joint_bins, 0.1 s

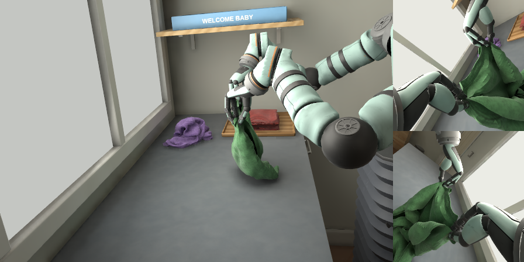R joints 53 33 -21 103 87 -97 29, 540 -85 1007, 9 10 -99, 63 76 14, 0, tips 12 27 104, 17 36 103, 6 38 104. L joints 58 41 -39 113 67 -94 69, 535 71 1000, 17 -7 -98, -89 41 -18, 0, tips 13 -26 104, 18 -38 104, 5 -39 105. Torso joints 250. Base. Camera 438 987 1290, 21 -92 -32, -98 -19 -9

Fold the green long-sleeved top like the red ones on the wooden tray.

130 132 128 136 133 124 138 0 128 128 128 128 128 128 128 128 128 130 131 130 136 133 122 135 0 128 128 128 128 128 128 128 128 128 128 128 128 128
